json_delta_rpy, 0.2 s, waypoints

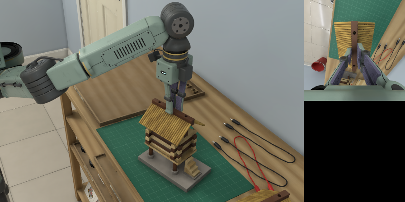R 594 -453 214, 0 0 -100, 95 32 0, 13. Base. Camera 159 -1139 779, 39 73 -56, 88 -47 1

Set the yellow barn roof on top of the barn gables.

{"arm": {"position": {"x": 0.2, "y": 0.6, "z": -1.8}, "rotation": {"roll": -0.1, "pitch": 0.0, "yaw": -0.1}, "grip": 0.00}, "base": {"forward": -0.1, "left": 0.0, "turn_left": 0.0}}
